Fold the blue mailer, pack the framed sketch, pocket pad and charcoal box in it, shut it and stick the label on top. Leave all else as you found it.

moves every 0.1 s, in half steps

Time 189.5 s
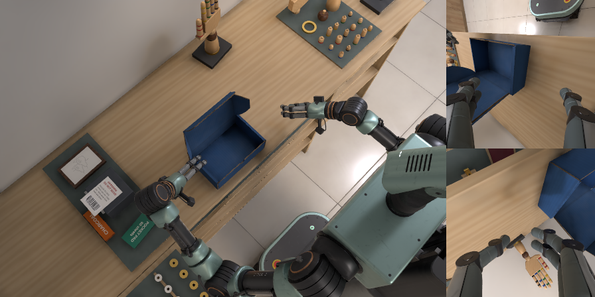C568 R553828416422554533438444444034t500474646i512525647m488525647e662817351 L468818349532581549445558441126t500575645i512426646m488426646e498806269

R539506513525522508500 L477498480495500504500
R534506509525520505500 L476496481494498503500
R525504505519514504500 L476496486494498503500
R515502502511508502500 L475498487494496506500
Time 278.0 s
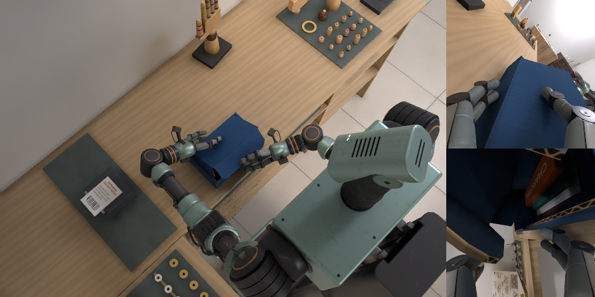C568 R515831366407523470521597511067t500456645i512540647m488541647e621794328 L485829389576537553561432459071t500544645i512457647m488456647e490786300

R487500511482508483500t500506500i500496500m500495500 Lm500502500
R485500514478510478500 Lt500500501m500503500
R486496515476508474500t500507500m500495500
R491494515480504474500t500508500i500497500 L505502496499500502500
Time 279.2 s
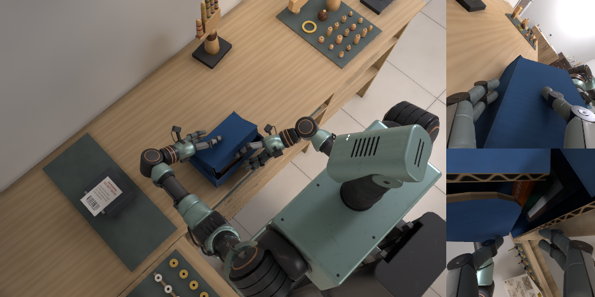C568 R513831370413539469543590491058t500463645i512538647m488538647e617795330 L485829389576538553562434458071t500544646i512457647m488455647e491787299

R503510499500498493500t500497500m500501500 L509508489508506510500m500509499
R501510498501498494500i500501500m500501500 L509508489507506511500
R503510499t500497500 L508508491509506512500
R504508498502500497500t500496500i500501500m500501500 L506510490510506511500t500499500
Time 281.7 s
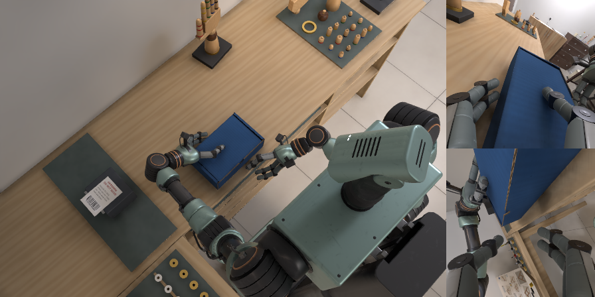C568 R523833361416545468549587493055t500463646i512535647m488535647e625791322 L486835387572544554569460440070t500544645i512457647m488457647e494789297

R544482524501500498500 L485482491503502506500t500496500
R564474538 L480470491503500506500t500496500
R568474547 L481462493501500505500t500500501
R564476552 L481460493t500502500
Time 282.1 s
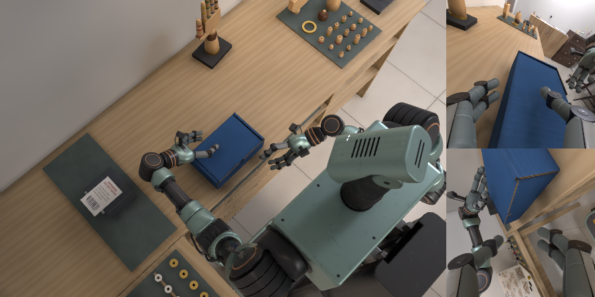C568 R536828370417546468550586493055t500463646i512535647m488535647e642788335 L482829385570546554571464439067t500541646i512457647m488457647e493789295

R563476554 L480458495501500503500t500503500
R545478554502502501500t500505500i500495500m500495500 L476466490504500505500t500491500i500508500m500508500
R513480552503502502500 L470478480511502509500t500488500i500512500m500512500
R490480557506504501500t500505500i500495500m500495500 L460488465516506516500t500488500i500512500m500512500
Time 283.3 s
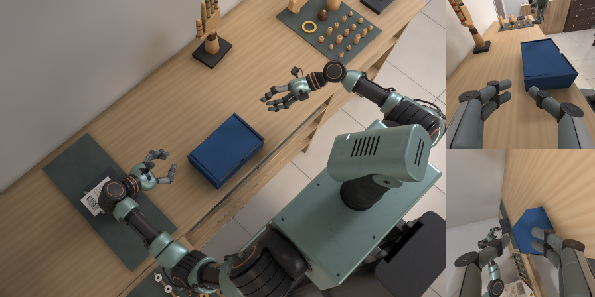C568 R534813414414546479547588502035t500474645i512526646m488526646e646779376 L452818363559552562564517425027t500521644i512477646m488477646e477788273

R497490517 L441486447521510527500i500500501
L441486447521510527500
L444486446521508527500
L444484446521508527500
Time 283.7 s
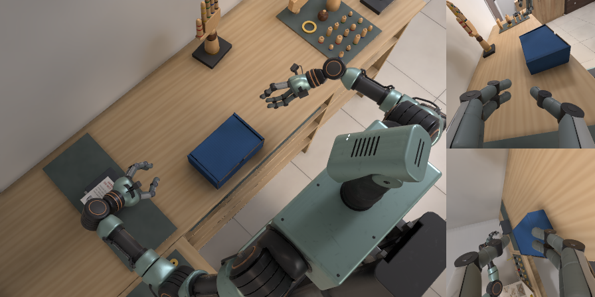C568 R533812416414546480547588502035t500473645i512526646m488526646e645779378 L438815350552553568551544426030t500524645i512477647m488477647e470784263

L444484449521508527500
L444484449520508528500
L444484446520508528500
L445484447520508528500
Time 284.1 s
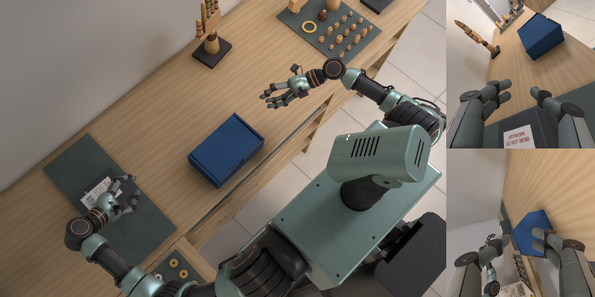C568 R533812416414546480547588502035t500473645i512526646m488526646e645779378 L425812339545552573536564432030t500524645i512477647m488477647e465779253

L445482447519508530500
L447482448519508530500
L449482449519506530500
L447482448519506530500
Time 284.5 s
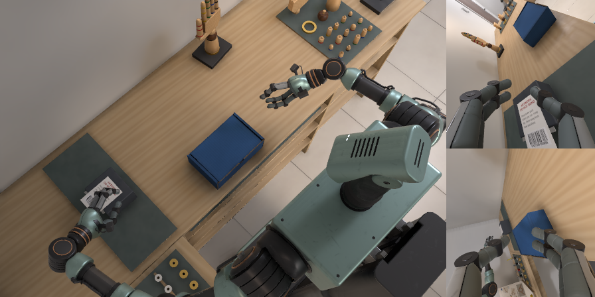C568 R533812416414546480547588502035t500473645i512526646m488526646e645779378 L413808328538550578516579441030t500524645i512477647m488477647e461773245

L448484446519506530500
L452484448520504528500
L451482445522504529500
L457482451520502528500
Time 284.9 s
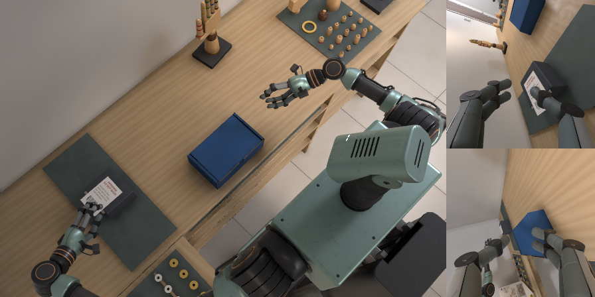C568 R533812416414546480547588502035t500473645i512526646m488526646e645779378 L401805317530545584496589454030t500524645i512477647m488477647e458767240

L467486462515502523500
L479492473510500515500
L491494488
hold
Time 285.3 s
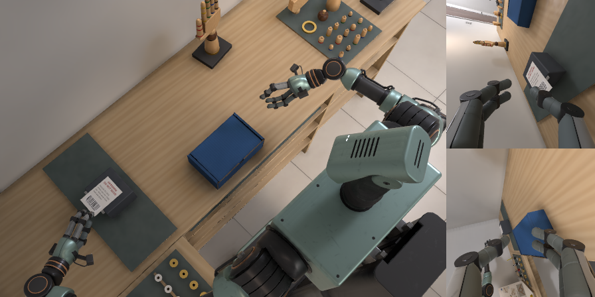C568 R533812416414546480547588502035t500473645i512526646m488526646e645779378 L397803313526542587488591460030t500524645i512477647m488477647e456765238

hold
hold
hold
L504498500
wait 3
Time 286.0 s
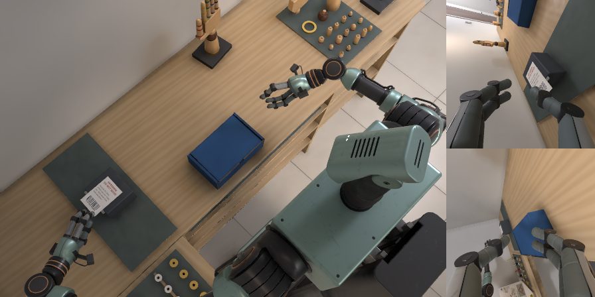C568 R533812416414546480547588502035t500473645i512526646m488526646e645779378 L397804313526542587488591459030t500524645i512477647m488477647e457765238

L503498499 B504501502
B515503506
B528504510
B533505512
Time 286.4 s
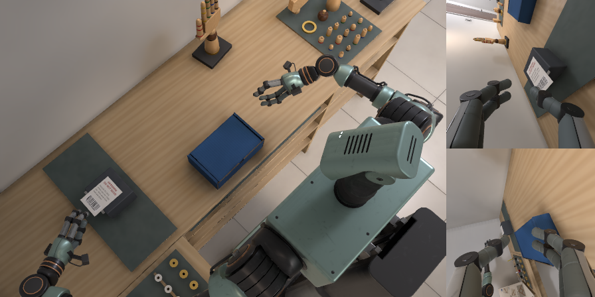C568 R525811420414546478547588503035t500473645i512526646m488526646e639779382 L392803313524542587488591459030t500524645i512477647m488477647e453765240

B525504509
hold
hold
hold
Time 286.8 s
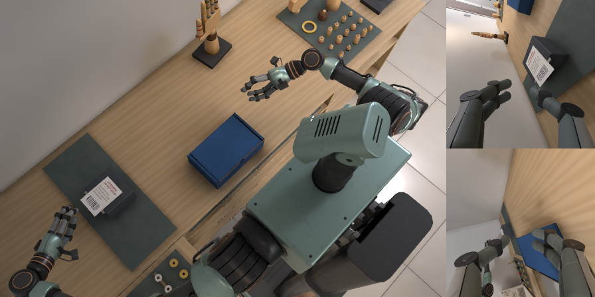C568 R519812423415547477547588504035t500473645i512526646m488526646e633778388 L387804315524542587489591459030t500524645i512477647m488477647e448765241

hold
hold
hold
hold
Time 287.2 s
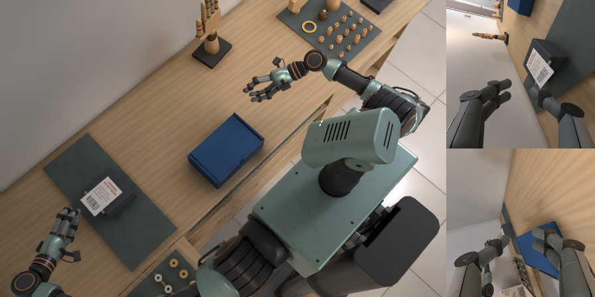C568 R519812423414546477547588503035t500473645i512526646m488526646e632779387 L387804315524542587489591459030t500524645i512477647m488477647e449765242

hold
hold
hold
R502500501 L503500499
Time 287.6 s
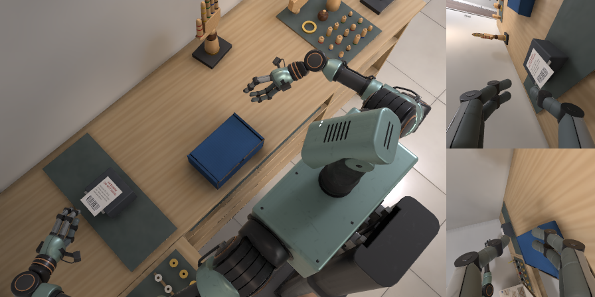C568 R520812422414546477547588504035t500473645i512526646m488526646e633779387 L387803315523542587489591459030t500524645i512477647m488477647e449765241

R499514502e496516500 L499512502e500514504
R500530500e497532501 L499528502e499532502
R501542498e500544500 L502542501e499544502
R503542499e500544500 L503542499e499546502
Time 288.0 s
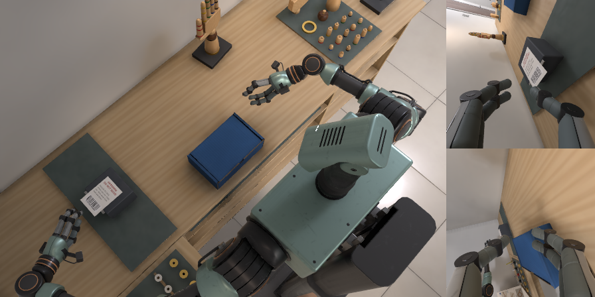C568 R519819423414546477547588504035t500473645i512526646m488526646e632785387 L387811315524542587489591459030t500524645i512477647m488477647e449770242

R503536499e501540503 L504534498e500540500
R503522499e501526503 L504522498e500526500
L503506499
hold
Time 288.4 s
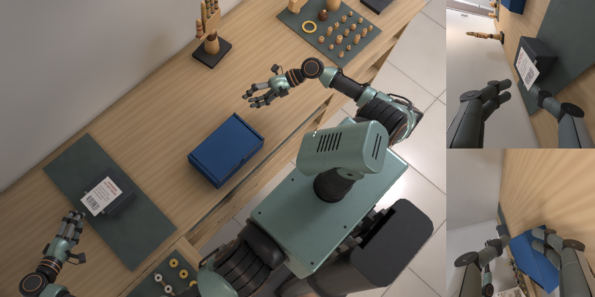C568 R519823423414546477547588504035t500473645i512526646m488526646e632790387 L387815315524542587489591459030t500524645i512477647m488477647e449776241

hold
hold
L502520508
L500542519i500501500m500501500
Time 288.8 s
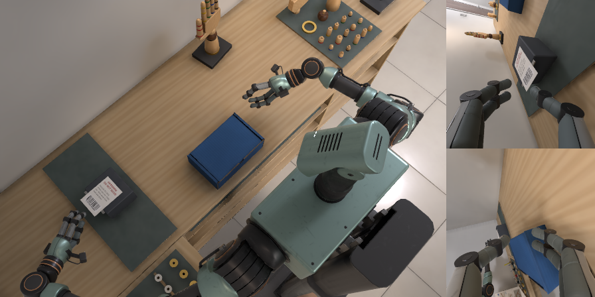C568 R520823423414546477547588504035t500473645i512526646m488526646e632790387 L387816315524543587489591459030t500524645i512477647m488477647e449777243

L502558532500502500500t500496499i500503499m500504499
L505560538t500497500i500504500m500504500
L510542543i500502500m500502500
L512518542t500495499i500504499m500504499
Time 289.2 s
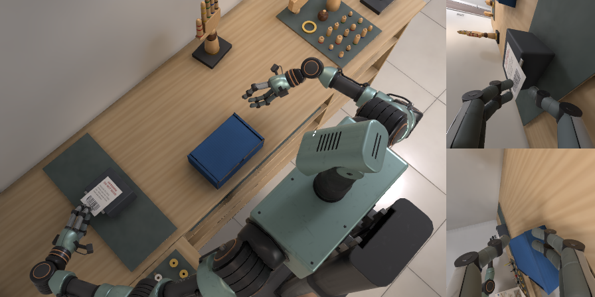C568 R519823423414546477547588504035t500473645i512526646m488526646e632790387 L388828324525542587489591459024t500522645i512480647m488480647e448781255

L511504532t500499500i500501500m500501500
L508498521t500497499i500503499m500503499
L506496510t500501500i500499500m500499500
L503498502t500498500i500501500m500502500
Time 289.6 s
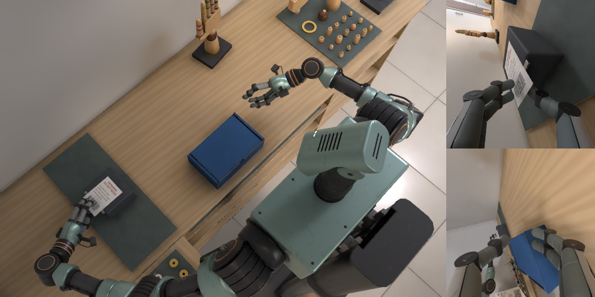C568 R520823423414546477547588504035t500473645i512526646m488526646e632790387 L389829329524543587489590459020t500519645i512482646m488482646e449783256

Lt500495499i500503499m500504499
Lt500499501i500502501m500502501
Lt500497501i500503501m500504501
Lt500497501i500503501m500503501
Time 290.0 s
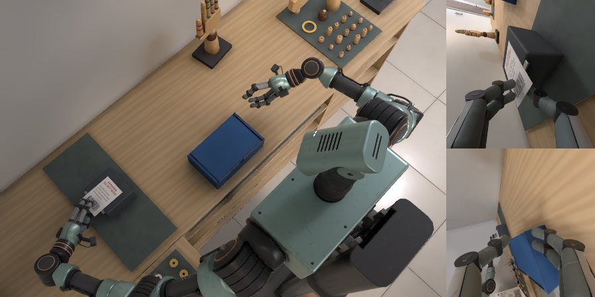C568 R519823423414546477547588504035t500473645i512526646m488526646e632790387 L389829329524543587489591459014t500516645i512484647m488485647e449783256

Lt500496500i500505500m500505500
Lt500495500i500505500m500506500
Lt500495500i500505500m500506500
Lt500495500i500505500m500506500
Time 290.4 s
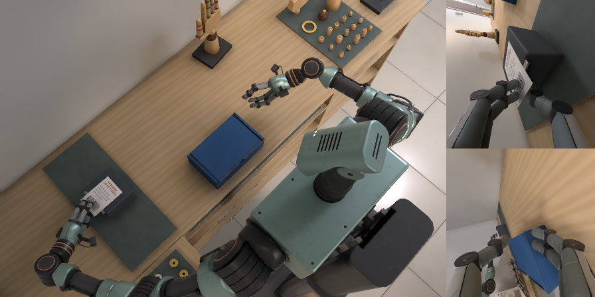C568 R519823423414546477547588504035t500473645i512526646m488526646e632790387 L389829329524543587489591459003t500510645i512490647m488491647e449783256

Lt500495500i500505500m500506500
Lt500497500i500503500m500502499
Lt500497498i500503498m500504498
Lt500493496i500505497m500506496
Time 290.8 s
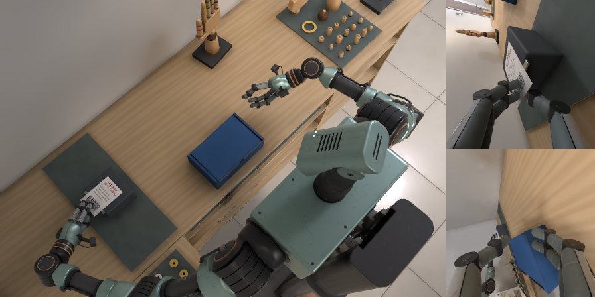C568 R519823423414546477547588504035t500473645i512526646m488526646e632790387 L389829329524542587489591459000t500509646i512492647m488492647e449783256

Lt500492495i500506496m500508496
Lt500492496i500506497
hold
Li500505498
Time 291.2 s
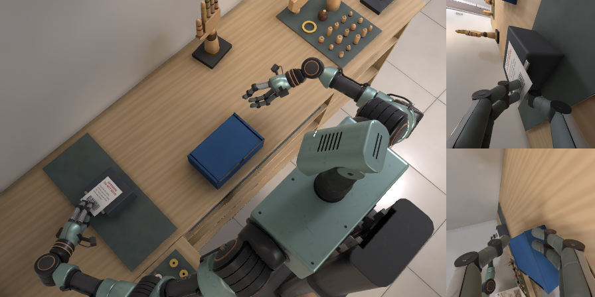C568 R520823423414546477547588504035t500473645i512526646m488526646e632790387 L389829329524542587489591459000t500508645i512492646m488492646e449783257

hold
hold
hold
L501488498
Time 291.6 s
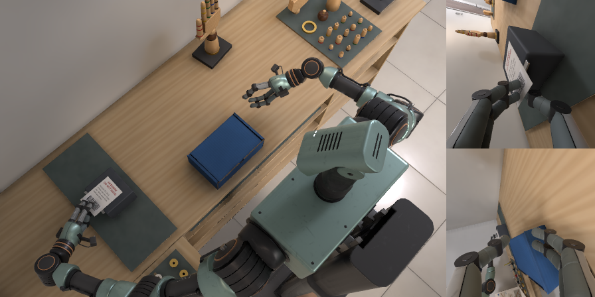C568 R520823423414546477547588504035t500473645i512526646m488526646e632790387 L389829329524542587489591459000t500508645i512492646m488492646e449783256

L500478496
L501466494
L500460493
L500456496
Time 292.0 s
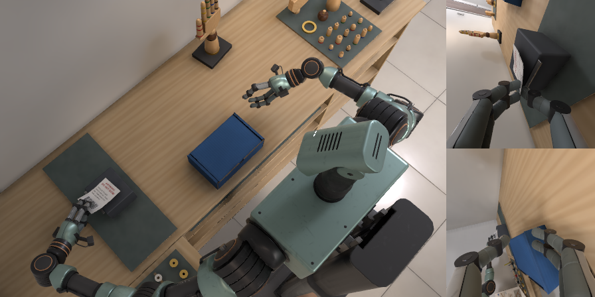C568 R519823423414546477547588504035t500473645i512526646m488526646e632790387 L389823328524543587489590459000t500507644i512493646m488494646e449782253

L500458496
L500464496
L502468497
L502462497
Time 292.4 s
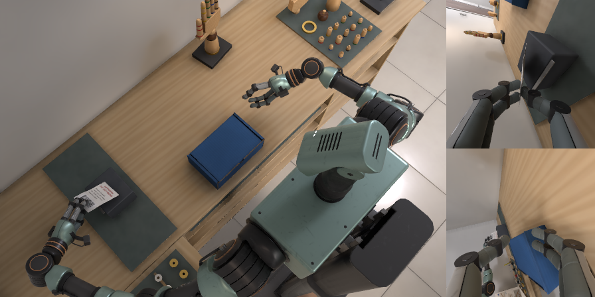C568 R519823423414546477547588504035t500473645i512526646m488526646e632790387 L389815327524543587489590459000t500507644i512493646m488494646e449780249

L504450500503502499500
L508430507501502498500
L515422518499504497500
L527454541499508497500
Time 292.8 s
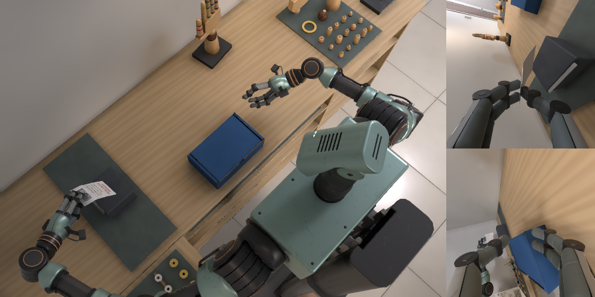C568 R519823423414546477547588504035t500473645i512526646m488526646e632790387 L391801330527542586489591459000t500507644i512493646m488494646e447776245

L536496565500512496500
L539524579500512493500
L539532576500512493500
L540536575499512495500
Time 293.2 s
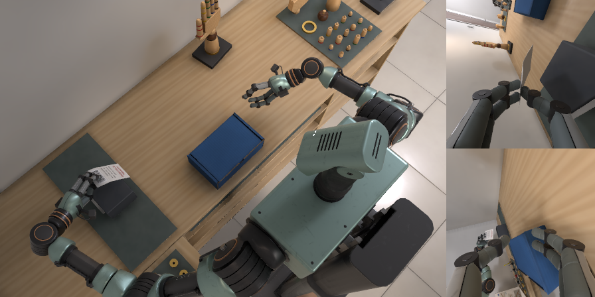C568 R519823423414546477547588504035t500473645i512526646m488526646e632790387 L399806347537541583490591460000t500507644i512493646m488494646e448782258

L541538573498512496500
L534532560498510496500
L528524547498508496500
L515512525
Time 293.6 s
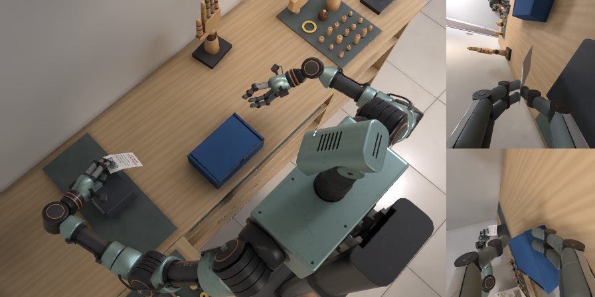C568 R520823423414546477547588504035t500473645i512526646m488526646e632790387 L406813359544541580490591459000t500507644i512493646m488494646e450786272

hold
hold
L500498496500500500500
L501498498
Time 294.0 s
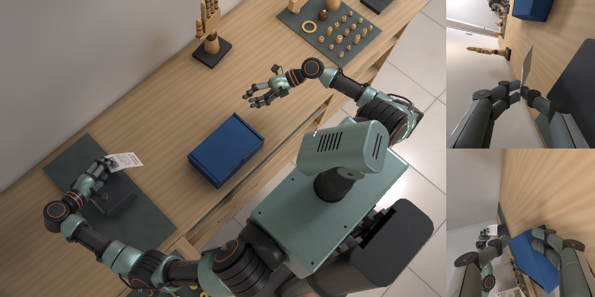C568 R520823423414546477547588504035t500473645i512526646m488526646e632790387 L406813359544541580490590459000t500507644i512493646m488494646e450786273

hold
B495498502
B485495507
B472491512
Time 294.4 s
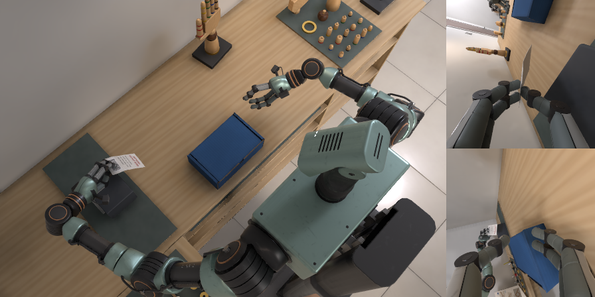C568 R521823421415547476547588504035t500473645i512526646m488526646e634790387 L408814356543541580490590458000t500507644i512493646m488494646e453786271

B462487516
B453484520
B446482523
B441480525
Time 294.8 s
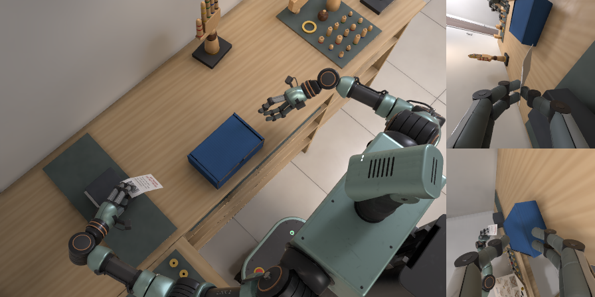C568 R534823408416546471546588507035t500473645i512526646m488526646e648790382 L426813336537541583493591458000t500507644i512493646m488494646e473786256

B439478526
B438478527
B439479526
B443481524
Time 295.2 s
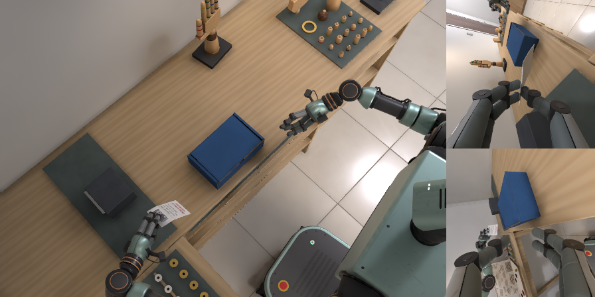C568 R552823393419546464546588511035t500473645i512526646m488526646e666790376 L449813313531541586496591458000t500507644i512493646m488494646e502786238

B447482523
B456485519
B464487516
B474491511
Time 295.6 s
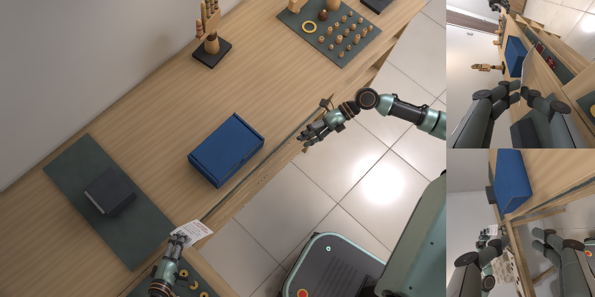C568 R564823384421546460545588513035t500473645i512526646m488526646e680790373 L466813298526541587498591458000t500507644i512493646m488494646e525786225

B485495507
hold
hold
hold
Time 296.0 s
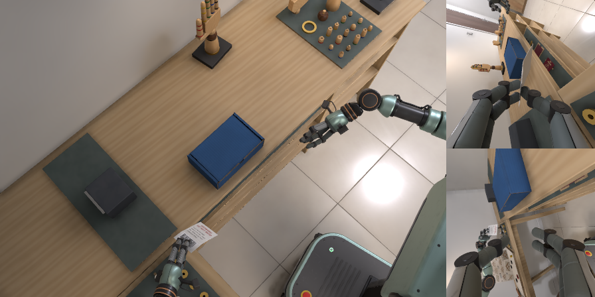C568 R565823383421546459545588513035t500473645i512526646m488526646e683790373 L468813297525541587499590457000t500507644i512493646m488494646e529786223

hold
hold
hold
hold
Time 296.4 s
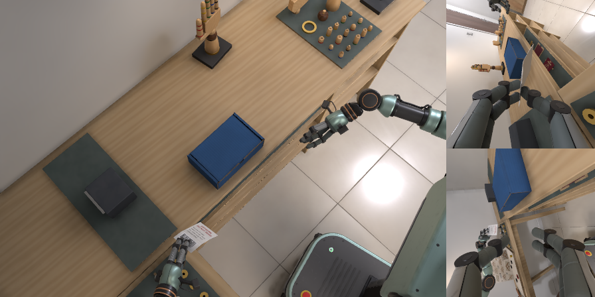C568 R565823383421546459545588514035t500473645i512526646m488526646e683790373 L468813297525541587498590457000t500507644i512493646m488494646e529786223

Lt500495498i500505498
hold
hold
R480494507503496499500 L510492522499502502500
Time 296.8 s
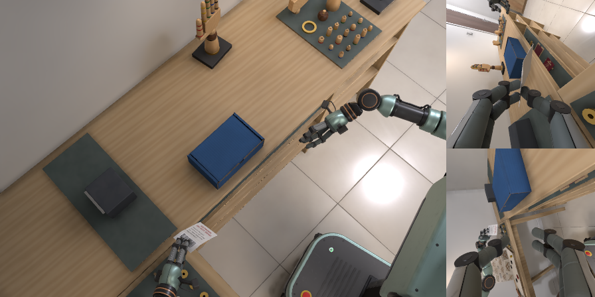C568 R565823383422547459545588514035t500473645i512526646m488526646e683790373 L468813297525542587499590457000t500507644i512493646m488494646e529786223

R453490516505494499500 L517484550
R426486523506490497500 L522478576496502502500
R411484529509488493500 L527476592495504504500
R406482530510488492500 L529474596495504504500
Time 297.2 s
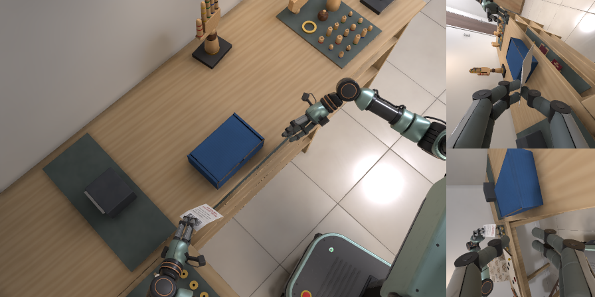C568 R548820389426551456546586522035t500473645i512526646m488526646e662798372 L473809314527545585495589455000t500507644i512493646m488494646e531788232

R407482528510488492500 L530472594496502502500
R407480524511488490500 L533472594495502504500
R405478523512490491500 L535472595495502504500
R407478524513490489500 L533472594495502504500
